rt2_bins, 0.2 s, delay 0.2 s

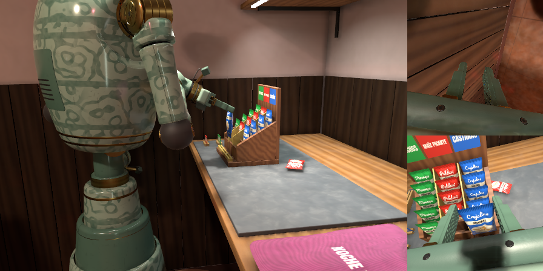R 382 -181 1018, 77 -46 -45, -50 -86 3, 53. L 143 289 642, 15 58 -80, -57 -61 -55, 26. Base. Camera -403 -1008 1179, 61 76 -22, 77 -63 -2

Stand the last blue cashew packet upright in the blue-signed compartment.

0 128 128 128 128 128 128 138 128 128 128 128 128 128 194 128 128 128
